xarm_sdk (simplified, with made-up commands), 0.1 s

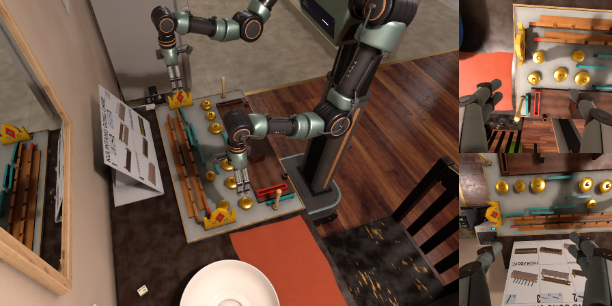R 609 -123 1069, 0 0 -100, 0 100 0, 108, tips 0 -63 146, 12 62 147, -12 62 147. L 502 308 968, 0 0 -100, 0 -100 0, 108, tips 0 63 146, 12 -62 147, -12 -62 147. Base. Camera 702 856 1800, -19 -60 -77, -95 31 0
right.set_servo_cartesian([609.3, -123.0, 1069.2, -179.9, -0.2, 180.0])
right.set_gripper_position(725)
right.move_thumb(0.0, -63.1, 145.8)
right.move_index(11.5, 61.5, 146.9)
right.move_middle(-11.5, 61.5, 146.9)
left.set_servo_cartesian([502.3, 307.6, 968.0, 179.9, 0.1, 0.0])
left.set_gripper_position(727)
left.move_thumb(0.0, 63.1, 145.8)
left.move_index(11.5, -61.8, 146.9)
left.move_middle(-11.5, -61.8, 146.9)
base.move(0.0, 0.0, 0.0)

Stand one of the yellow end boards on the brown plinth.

right.set_servo_cartesian([607.2, -129.7, 1062.3, -180.0, -0.1, 180.0])
right.set_gripper_position(626)
right.move_thumb(0.0, -57.1, 145.8)
right.move_index(11.5, 50.5, 146.9)
right.move_middle(-11.5, 50.5, 146.9)
left.set_servo_cartesian([501.8, 307.6, 968.1, 179.9, 0.1, 0.0])
left.set_gripper_position(625)
left.move_thumb(0.0, 57.1, 145.8)
left.move_index(11.5, -50.8, 146.9)
left.move_middle(-11.5, -50.8, 146.9)
base.move(-0.1, -0.1, 0.0)
